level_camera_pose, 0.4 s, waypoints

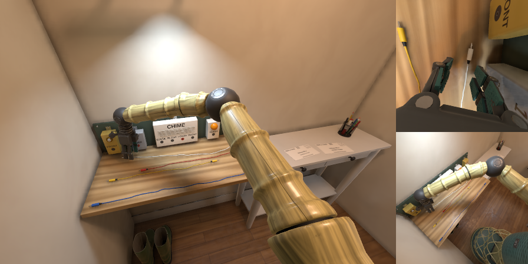R -371 583 648, -9 100 1, 8 0 100, 50. Camera 637, 0 57 83, 100 0 0
R407646412491600501508500600050

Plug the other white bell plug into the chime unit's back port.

R405655414491600499495500600035
